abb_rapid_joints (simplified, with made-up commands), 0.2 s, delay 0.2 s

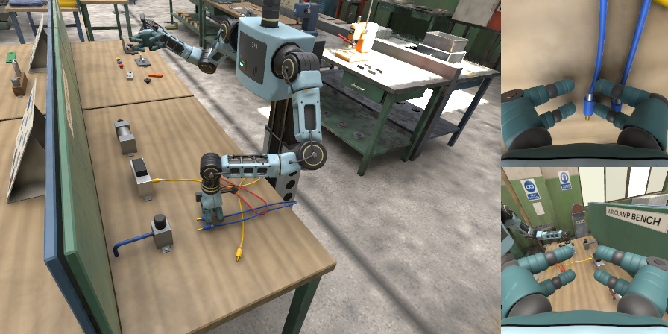R joints 3 44 31 100 -51 92 -141, 420 -319 400, 27 96 -7, 95 -28 -14, 25, tips 19 -21 109, 19 21 109, -19 21 109, -19 -21 109. L joints 4 40 -21 100 38 -89 -77, 401 303 -1, 0 0 -100, 16 99 0, 23, tips 19 19 109, 19 -19 109, -19 -19 109, -19 19 109. Torso joints 825. Base. Camera 673 956 757, -43 -68 -60, -87 48 8
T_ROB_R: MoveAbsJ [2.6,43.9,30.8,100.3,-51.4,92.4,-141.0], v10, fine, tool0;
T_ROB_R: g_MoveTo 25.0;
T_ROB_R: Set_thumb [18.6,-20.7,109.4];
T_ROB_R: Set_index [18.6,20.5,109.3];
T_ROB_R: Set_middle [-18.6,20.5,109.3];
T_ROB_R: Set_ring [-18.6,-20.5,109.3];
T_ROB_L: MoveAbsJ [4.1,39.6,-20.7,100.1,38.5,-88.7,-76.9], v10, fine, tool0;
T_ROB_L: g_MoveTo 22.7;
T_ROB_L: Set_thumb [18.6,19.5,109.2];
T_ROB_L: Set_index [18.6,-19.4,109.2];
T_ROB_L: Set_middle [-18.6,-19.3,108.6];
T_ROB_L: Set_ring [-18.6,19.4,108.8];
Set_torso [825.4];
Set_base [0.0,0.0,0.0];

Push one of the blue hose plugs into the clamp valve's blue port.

T_ROB_R: MoveAbsJ [2.7,43.9,30.6,100.2,-51.4,92.4,-141.1], v10, fine, tool0;
T_ROB_R: g_MoveTo 25.1;
T_ROB_R: Set_thumb [18.6,-20.1,109.6];
T_ROB_R: Set_index [18.6,20.8,109.4];
T_ROB_R: Set_middle [-18.6,20.8,109.4];
T_ROB_R: Set_ring [-18.6,-20.8,109.4];
T_ROB_L: MoveAbsJ [4.2,38.4,-22.1,99.2,37.1,-87.8,-76.3], v30, fine, tool0;
T_ROB_L: g_MoveTo 6.3;
T_ROB_L: Set_thumb [18.6,10.8,108.8];
T_ROB_L: Set_index [18.6,-10.9,109.2];
T_ROB_L: Set_middle [-18.6,-12.1,108.6];
T_ROB_L: Set_ring [-18.6,20.4,108.8];
Set_base [0.1,0.0,0.0];
